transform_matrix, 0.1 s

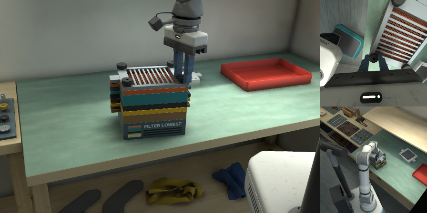R 303 370 972, 0 0 -100, 78 62 0, 26. Camera -539 426 1302, 90 0 -45, 1 -100 3
matrix: -0.621 0.784 -0.001 0.303 0.784 0.621 0.003 0.370 0.003 0.001 -1.000 0.972; gripper: 0.026

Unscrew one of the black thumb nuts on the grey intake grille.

matrix: -0.915 0.403 -0.003 0.303 0.403 0.915 0.002 0.370 0.003 0.001 -1.000 0.973; gripper: 0.016
